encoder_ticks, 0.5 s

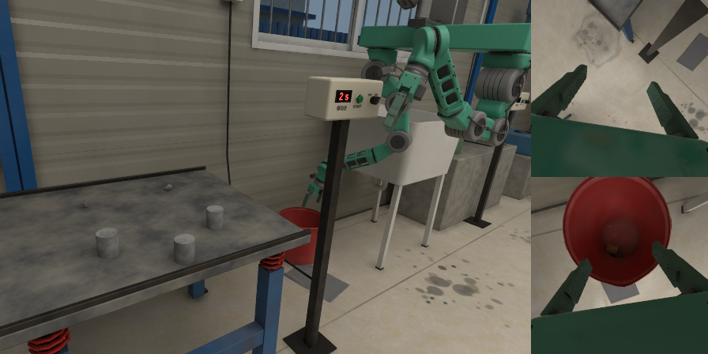R joints 75 -46 22 88 154 54 13, 31 -482 368, -6 -33 -94, -100 9 3, 104. L joints -11 -1 87 48 124 148 -118, 531 112 946, 34 -14 -93, -90 -34 -28, 104. Torso joints 91. Base. Camera 1455 542 1095, -68 -66 -32, -71 70 7
2898,1523,2298,3044,3803,2657,2197,104,1919,2035,3039,2592,3462,3732,706,104,91,0,0,2048

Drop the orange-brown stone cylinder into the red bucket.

2862,1441,2316,3134,3783,2696,2220,104,1919,2035,3040,2592,3463,3732,706,104,91,0,0,2048
